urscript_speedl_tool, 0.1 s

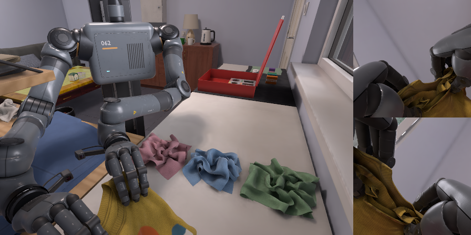R -124 313 164, 72 55 -43, 47 -84 -28, 3, tips 17 42 121, 25 62 125, 6 62 126, -13 55 121. L -93 306 254, 39 54 -74, -28 84 47, 4, tips 18 -40 122, 25 -60 125, 6 -60 125, -13 -54 121. Base. Camera 1199, 0 47 88, 100 0 0

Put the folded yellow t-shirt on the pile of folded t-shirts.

speedl(in_tool([-0.007, -0.047, -0.013, 0.12, 0.06, -0.02]), a=5) # right
rq_move(255) # right
set_thumb([0.000, 0.000, 0.000]) # right
set_index([0.000, 0.000, 0.000]) # right
set_middle([0.000, 0.000, 0.000]) # right
set_ring([0.000, 0.000, 0.000]) # right
speedl(in_tool([0.028, 0.043, -0.004, -0.10, -0.07, 0.01]), a=5) # left
rq_move(255) # left
set_thumb([0.000, 0.000, 0.000]) # left
set_index([0.000, 0.000, 0.000]) # left
set_middle([0.000, 0.000, 0.000]) # left
set_ring([0.000, 0.000, 0.000]) # left
set_base([0.000, 0.000, 0.00])
